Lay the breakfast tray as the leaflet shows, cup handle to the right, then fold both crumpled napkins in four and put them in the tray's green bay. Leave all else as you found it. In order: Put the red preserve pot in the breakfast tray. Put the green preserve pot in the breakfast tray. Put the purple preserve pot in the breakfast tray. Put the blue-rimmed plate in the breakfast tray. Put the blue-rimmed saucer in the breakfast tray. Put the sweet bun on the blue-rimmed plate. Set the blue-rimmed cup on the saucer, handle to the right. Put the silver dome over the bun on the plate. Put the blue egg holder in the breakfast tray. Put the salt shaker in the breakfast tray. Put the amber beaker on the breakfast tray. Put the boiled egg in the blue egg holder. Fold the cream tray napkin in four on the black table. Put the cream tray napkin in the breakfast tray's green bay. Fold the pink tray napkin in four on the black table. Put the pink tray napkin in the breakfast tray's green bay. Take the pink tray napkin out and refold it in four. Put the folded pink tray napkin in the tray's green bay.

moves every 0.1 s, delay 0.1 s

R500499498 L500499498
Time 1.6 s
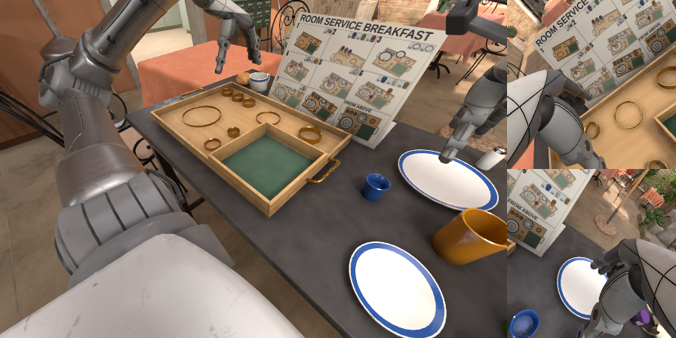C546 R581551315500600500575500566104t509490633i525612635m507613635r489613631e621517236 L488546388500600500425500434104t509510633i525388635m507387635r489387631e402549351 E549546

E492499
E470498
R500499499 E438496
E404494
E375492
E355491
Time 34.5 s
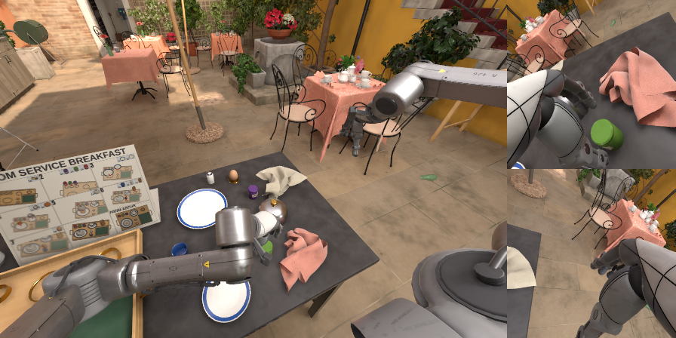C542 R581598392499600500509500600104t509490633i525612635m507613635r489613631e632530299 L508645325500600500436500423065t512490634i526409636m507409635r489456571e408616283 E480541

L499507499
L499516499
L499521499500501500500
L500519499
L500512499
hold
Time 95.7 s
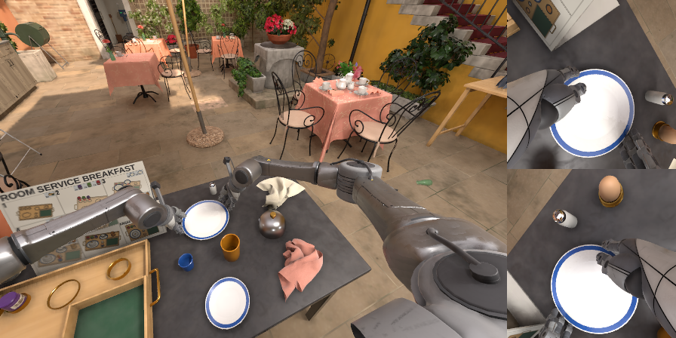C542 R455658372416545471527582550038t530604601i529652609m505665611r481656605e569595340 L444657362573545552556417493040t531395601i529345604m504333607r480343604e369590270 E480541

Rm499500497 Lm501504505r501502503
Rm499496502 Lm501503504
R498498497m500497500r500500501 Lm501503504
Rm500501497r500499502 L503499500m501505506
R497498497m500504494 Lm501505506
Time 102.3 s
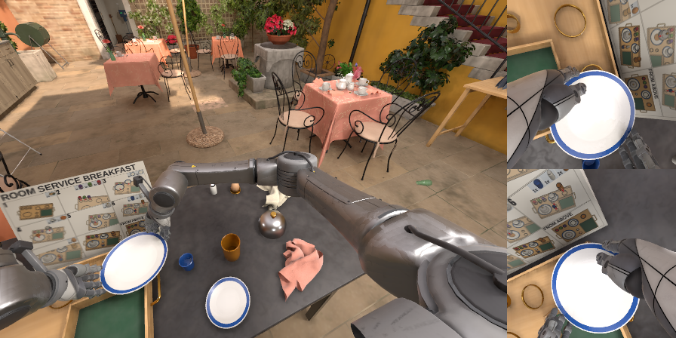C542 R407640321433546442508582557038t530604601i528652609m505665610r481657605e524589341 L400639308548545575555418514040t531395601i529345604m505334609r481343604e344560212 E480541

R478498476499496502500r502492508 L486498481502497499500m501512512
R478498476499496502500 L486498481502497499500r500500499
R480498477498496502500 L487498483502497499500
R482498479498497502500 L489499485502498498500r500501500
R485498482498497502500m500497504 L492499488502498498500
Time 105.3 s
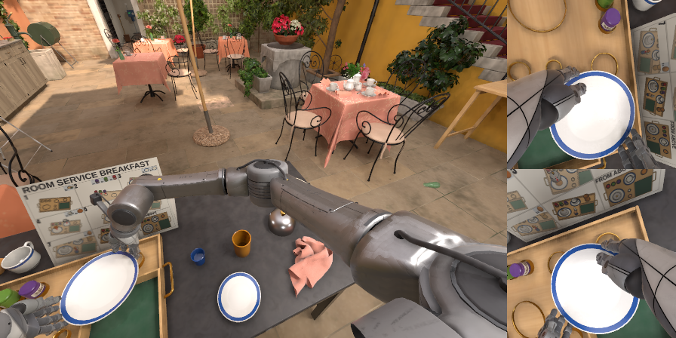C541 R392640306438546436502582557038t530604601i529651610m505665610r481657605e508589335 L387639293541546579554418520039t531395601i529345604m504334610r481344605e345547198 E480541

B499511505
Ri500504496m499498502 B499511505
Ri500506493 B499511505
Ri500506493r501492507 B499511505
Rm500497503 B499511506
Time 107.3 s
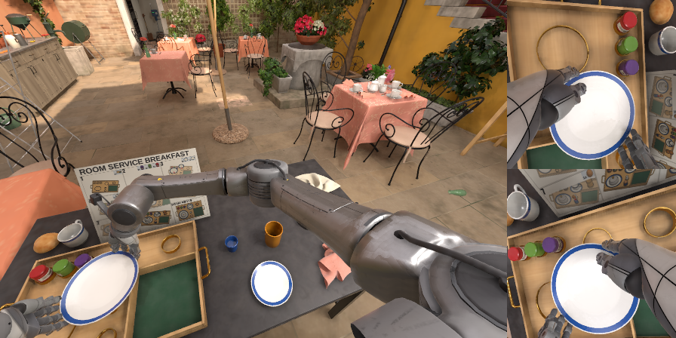C541 R392640306438546436502582557038t530604601i528652609m505665610r481656605e508589335 L387639293541546579554418520040t531395601i529345604m504334610r481344605e346547198 E480541

Rm499498503 B500506503
B500505503
Rr502493508 B500505502
B499504502
Rm500498503 B500503502
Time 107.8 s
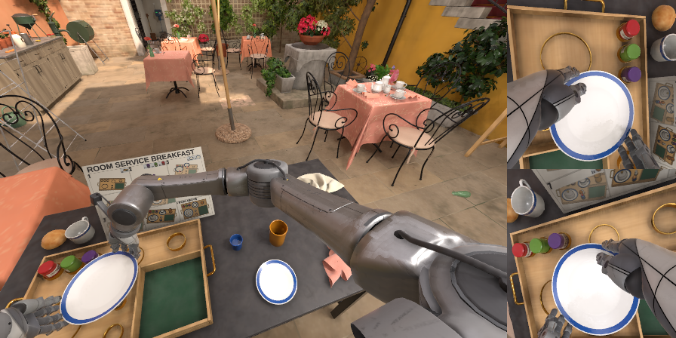C542 R392640306438546436502582557038t530604601i528652609m505666610r481657605e509589335 L387639293541546579554418520039t531395601i529345604m505334610r481344605e346547198 E480541

Rr502492508 B500503501
Rm500498502r502493508
Rm499496504
Rr502492508 Lm502513513 B500501501
B500502502
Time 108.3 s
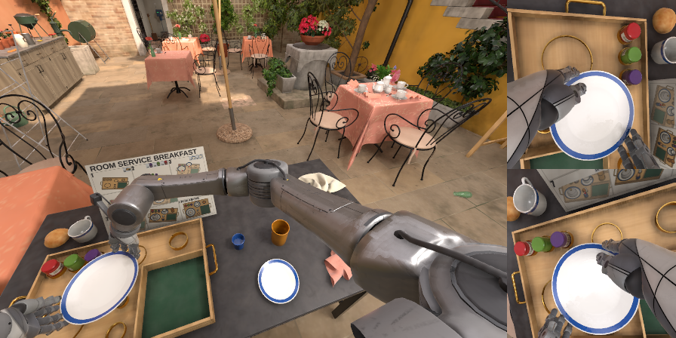C541 R392640306438546436502582557038t530604601i528652609m505666609r481658604e508589335 L387639293541546579554418520039t531395601i529345604m505334610r481344605e346547198 E480541

Rm499496504 B499504502
B499506503
B499509504
Lm500513512 B499511505
B499513506
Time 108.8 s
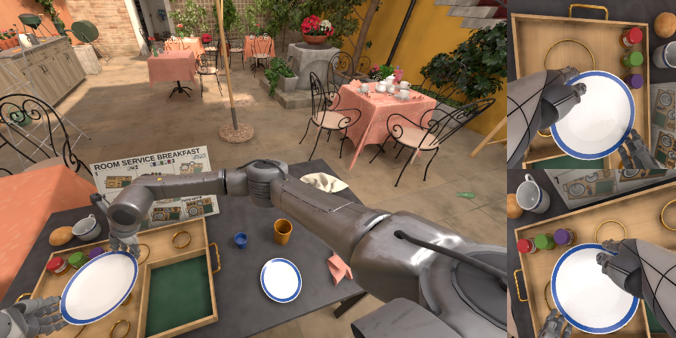C541 R392640306438546436502582557038t530604601i528652609m505665610r481656605e508589335 L386639293541546579554418520039t531395601i529345604m505334610r481344605e346547198 E480541

B499514507
B499515507
Rr501493508 Lm501512512 B498516507
B498517508
B498517508
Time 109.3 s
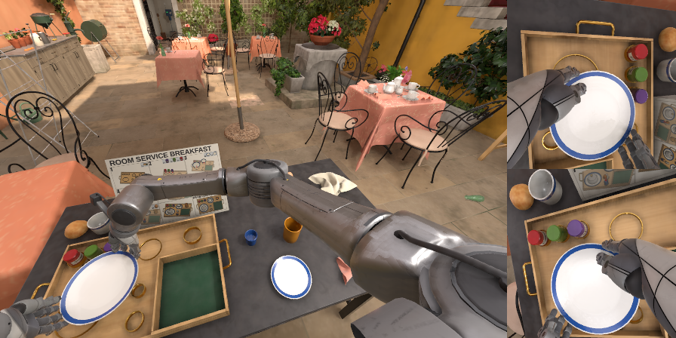C542 R392640306438546436502582557038t530604601i528652609m505665610r481657605e507589334 L386639293541546579554418520039t531395601i529345604m505335610r481344605e345547197 E480541

Rr502493508 Lm501512512 B499516508
Rr502493507 B499516508
Rr502492508 Lm501512512 B499515507
B498514506
Rr503492507 B498513506
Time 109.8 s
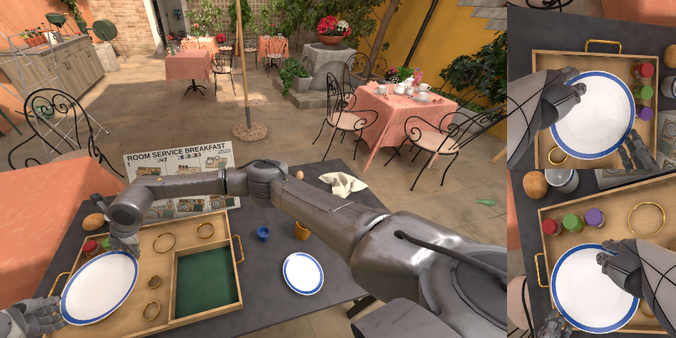C542 R392640306438546436502582557038t530604601i528652609m504665610r480656605e509589335 L387639293541546579554418520039t531395601i529345604m505334610r481344605e346547198 E480541

Rm500497504 B499511506
B499509505
Rm500498503r502494507 B499507503
Rr502495506 B500505502
Rr502494507
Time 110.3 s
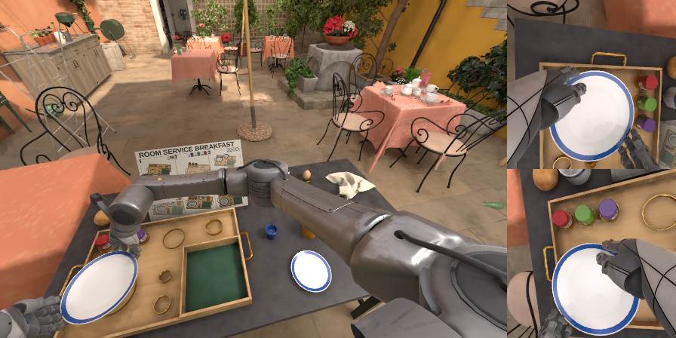C541 R392640306438546436502582557039t530604601i528652609m505667609r481656605e509589335 L387639293541546579554418520039t531395601i529345604m505334610r481344605e346547198 E480541

Rr502492509
Rm500496505
hold
Lm501512512
Rm500494506
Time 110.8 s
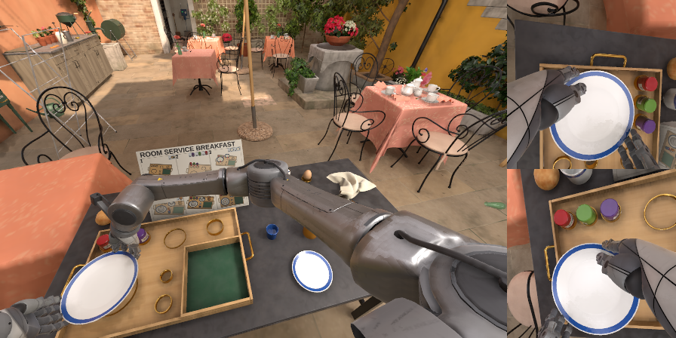C541 R392640306438546436502582557039t530604601i528652609m505667609r481656605e508589335 L387639293541546579554418520039t531395601i529345604m505334610r481344605e346547198 E480541

hold
hold
Rm499497503
hold
Rm499498502r501493507
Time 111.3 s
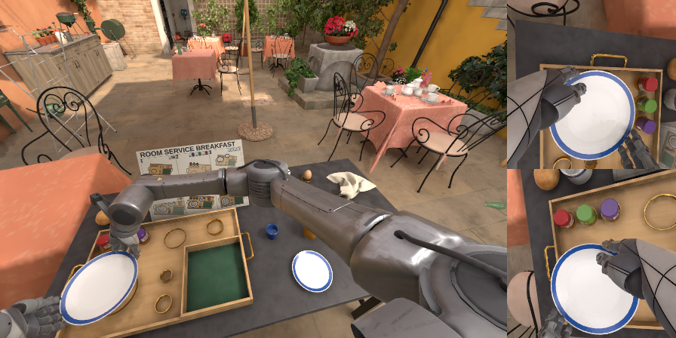C541 R392640306438546436502582557038t530604601i528652609m505665611r481656606e508589335 L387639293541546579554418520040t531395601i529345604m505334610r481344605e346547198 E480541

hold
E508504
Rr502493507 E532513
E565525
E596536
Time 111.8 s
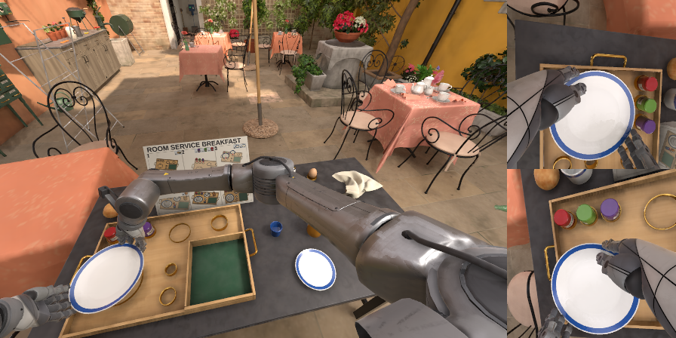C544 R400639317432546443508582556038t530604601i528652609m505666610r481656605e519589333 L394638304548546575555418514039t531395601i529345604m505334610r481344605e344546214 E486544

E611542
E605540
E579530
hold
hold
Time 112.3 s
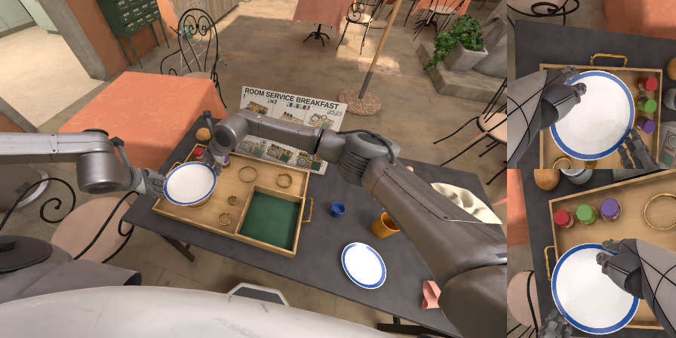C554 R453635354413546481533582546038t530604601i528652609m505666610r481656605e566585313 L441634346578546543556418487040t531395601i529345604m505334610r481344605e355542289 E514554

hold
hold
hold
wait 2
R497499497r503494508 L505500500m501513513
R497501497 L505502500
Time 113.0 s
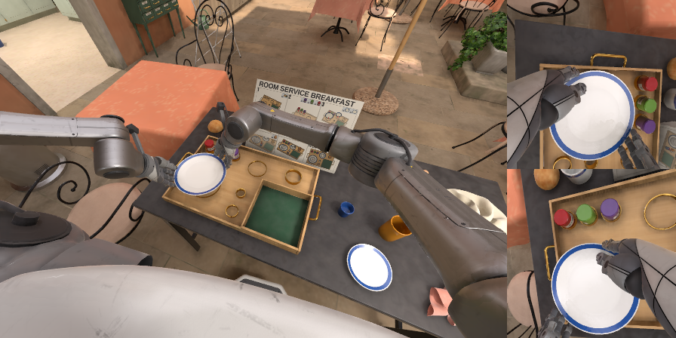C555 R454635355413546482534582546038t530604601i528652609m505666610r481657605e567585312 L443634347578546542555418486039t531395601i529345604m505334610r481344605e356542291 E514554

R497504497 L505505501
R497506497r503489511 L505507501
R497508498r503489511 L506508500m501513512
R497508498r502492508 L506509500
R497509497r502494506 L506509501r500500501
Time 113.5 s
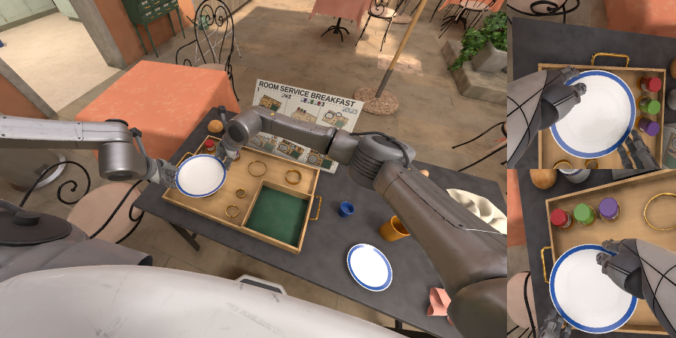C555 R455640355413546482534582546037t530604601i528652609m504664612r482655607e566587311 L443639347578546542556418486040t531395601i529345604m505334609r481343604e356546293 E514554

R496509496m500501500 L506510501
R496509496m500501499r501495505 L506510500m501514514r501501502
R495509496m500501499r501495504 L505509499
R496509496r501495504 L505509499r501501501
R496507496m500501499r501495504 L505508500
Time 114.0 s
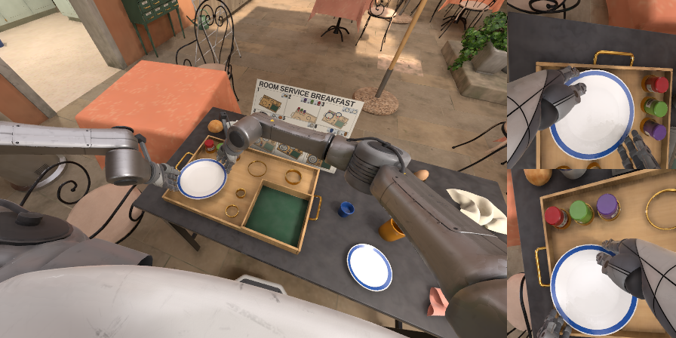C555 R455645355413547482534582546038t530604601i528652609m504665612r481655607e565590310 L443645347578546542556418486040t531395601i529345604m505334609r481343605e356551294 E514554

R496505496m500501498r501495503 L506506500
R496503496r501496502 L506503500m500514514
Rr501496501
Rm501500499r501496502 L505499500
Rm501499501r501500500 Lr499500500
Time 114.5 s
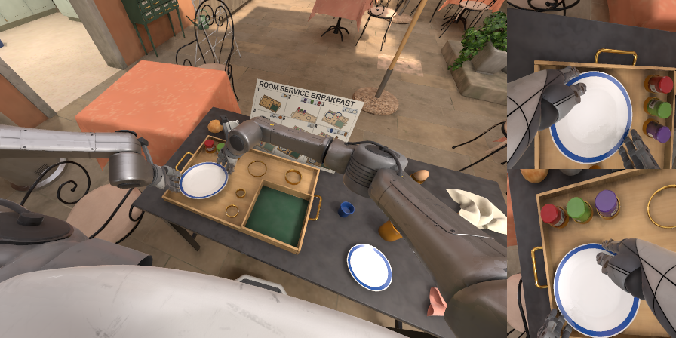C555 R455648355413546482534582546039t530604601i528652609m504668608r481655604e565591309 L443647347578546542556418486039t531395601i529345604m504335611r482344606e356553294 E514554

Rm501498501r500502498
Rm501498501r500497504 Lm502512512
Rm500497502
Rm500497502r501495507 Lm502511511
Rm500497501 Lm502512511
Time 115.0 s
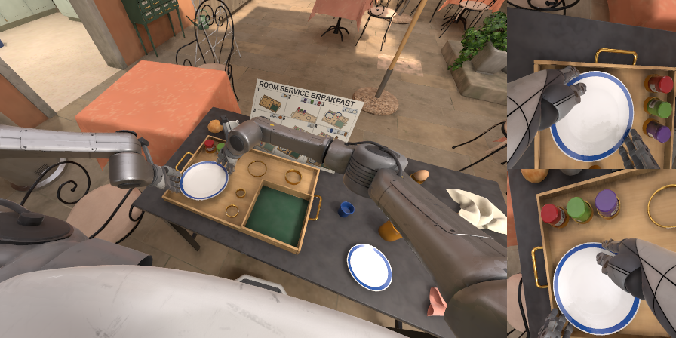C555 R455648355413546482534582546040t530604601i528652609m505669607r481657603e565591309 L443647347578546542555418486039t531395601i529345604m504335611r481344606e356553294 E514554

Rm500498501r501495507 Lm502511511
Rm500499498r501496505
Rm500497502r501494507 Lm502510509
Rm500497502r501493508
Rm500497503 Lm501510509
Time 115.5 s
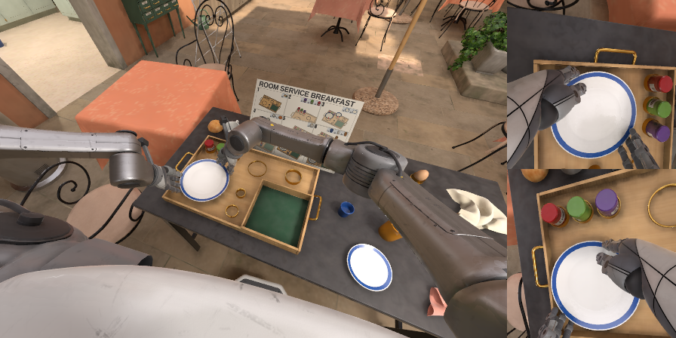C555 R455648355413546482534582546039t530604601i528652609m505667605r480660601e565591309 L443647347578545542555418486038t531395601i529345604m506336612r481344606e356553294 E514554

Ri501503495m500497504r502493509 Lm500509509
Ri501504494r502492509
R497498497i501504494m500497505r502491510 L503499499m500509509
R496499497i501504493m500497505r502490512 L503500499m500509509
R496500496i500501498 L502501499m500509509
R495501496i500500499m500497504r502490511 L502501499
